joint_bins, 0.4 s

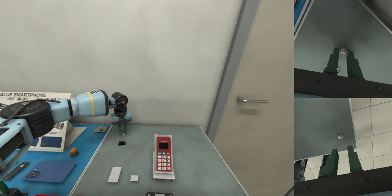R joints 145 58 -101 133 103 -87 55, 383 -231 90, 0 0 -100, 33 -94 0, 22. L joints 132 44 -104 73 -82 84 -109, 623 350 27, 0 0 -100, 69 -72 0, 18. Torso joints 303. Base. Head 22 22. Camera 232 35 439, 86 35 -38, 37 -93 0

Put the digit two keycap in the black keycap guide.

128 128 128 128 128 128 128 50 126 127 128 127 127 126 128 42 128 128 128 128 128 128
